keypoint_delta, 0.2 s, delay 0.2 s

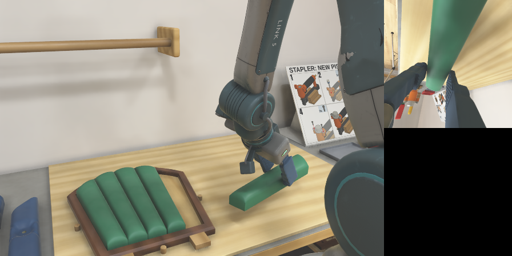R 186 341 683, 36 77 53, -68 -18 71, 45. Base. Camera 446, 0 34 94, 100 0 0

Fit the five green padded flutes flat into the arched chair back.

R468487502457501540447502501 B500500500
